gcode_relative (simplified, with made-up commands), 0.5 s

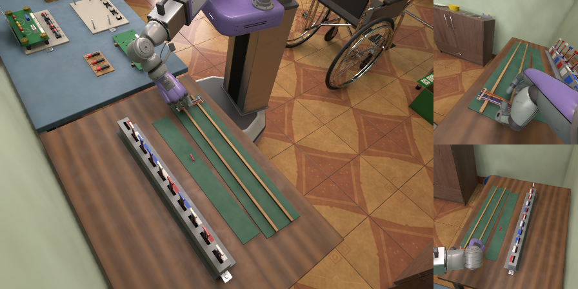R 383 423 833, -42 -6 -91, -14 99 0, 5, tips 17 30 104, 18 66 105, 6 36 87, -9 31 78, -19 32 70. Base. Camera 649 1097 1593, -30 -50 -81, -90 43 7

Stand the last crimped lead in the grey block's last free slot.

G91 G1 X0.2 Y-0.1 Z-19.9 A0.0 B0.0 C0.0 S5.9
